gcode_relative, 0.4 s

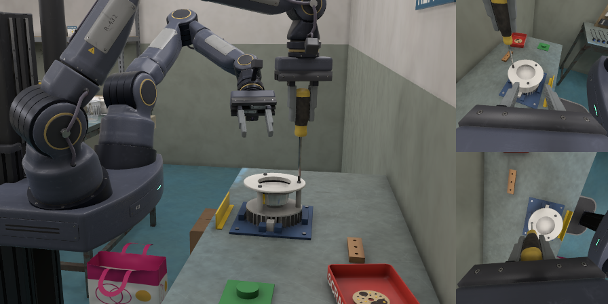R 511 20 241, 0 -2 -100, -96 -29 0, 29. L 405 129 182, 22 -79 -57, -96 -27 0, 52. Base. Camera 543 -1013 415, -17 95 -24, 98 18 0

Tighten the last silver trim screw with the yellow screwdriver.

T1 G91 G1 X-0.5 Y-0.2 Z3.9 A-0.2 B-0.5 C1.9 S0.0
T2 G91 G1 X0.0 Y0.4 Z0.3 A0.0 B0.0 C0.0 S48.3
